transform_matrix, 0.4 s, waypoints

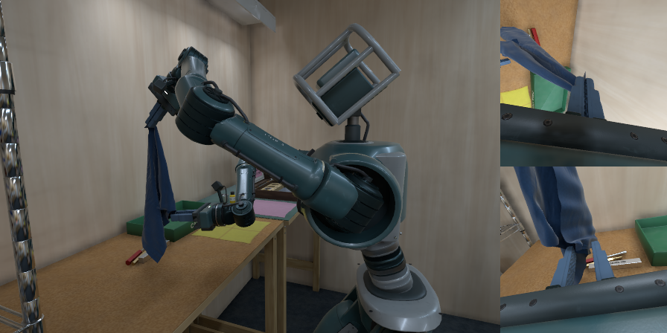R 528 -1 158, 100 3 -8, 3 -100 0, 25. L 571 38 441, 69 -12 -71, 69 -16 70, 2. Base. Camera 101 801 434, 24 -96 -14, -97 -24 -2
right matrix: 0.081 0.030 0.996 0.528 0.005 -1.000 0.029 -0.001 0.997 0.002 -0.081 0.158; gripper: 0.025
left matrix: 0.200 0.691 0.694 0.571 0.979 -0.162 -0.121 0.038 0.028 0.704 -0.709 0.441; gripper: 0.002
base: 0.000 0.000 0.000

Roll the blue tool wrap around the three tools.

right matrix: 0.081 0.032 0.996 0.536 0.006 -0.999 0.031 0.000 0.997 0.003 -0.081 0.169; gripper: 0.017
left matrix: 0.200 0.691 0.695 0.571 0.979 -0.162 -0.122 0.038 0.028 0.705 -0.709 0.441; gripper: 0.005
